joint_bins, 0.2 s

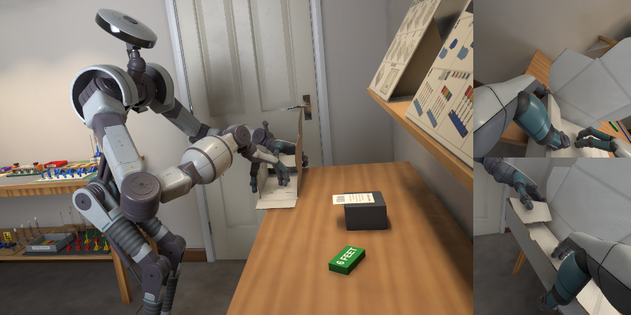R joints 63 41 -56 121 36 -70 34, 614 -38 21, -1 4 -100, 85 53 1, 100, tips 22 -1 153, 30 116 155, 5 122 152. L joints 36 50 -26 109 77 -28 58, 683 167 65, 10 -95 -31, -96 -17 21, 103, tips 30 -2 154, 31 -126 155, 7 -126 154. Torso joints 449. Base. Camera 871 -1488 495, -24 94 -23, 97 22 -13

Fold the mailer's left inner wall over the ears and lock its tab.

128 128 128 128 128 128 128 206 128 128 128 128 128 128 128 128 128 128 128 128 128 128 128 128 184 128 127 128 128 129 128 128 128 128 128 128 128 128
